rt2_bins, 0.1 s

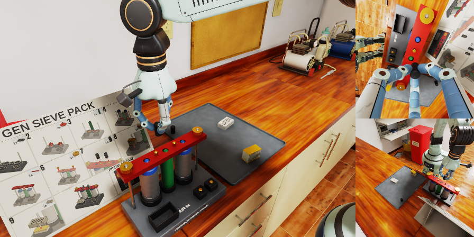R 457 284 261, 0 -3 -100, 96 -26 1, 12, tips 0 -14 146, 13 7 146, -11 7 146. Base. Camera 98 545 570, 62 -56 -55, -68 -73 -2

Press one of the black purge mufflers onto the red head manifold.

0 127 132 123 128 128 128 227 128 128 128 128 128 128 128 128 128 128 128 128
